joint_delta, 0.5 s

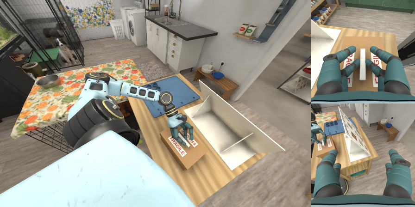R joints 12 41 22 113 -87 90 -128, 476 -286 303, 47 73 -49, 84 -55 -2, 112, tips 19 -66 131, 19 66 131, -19 66 131, -19 -66 131. L joints 25 75 -51 122 119 -50 14, 337 129 123, -7 -81 -58, -100 8 1, 30, tips 18 23 132, 19 -24 131, -19 -13 132, -19 12 132. Torso joints 761. Base. Head 52 49. Camera 101 61 618, 41 52 -75, 78 -62 0

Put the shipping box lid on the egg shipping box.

R500500500500500500500500 L495492495490489503494501i500500500m500512496r500488495 B500500500
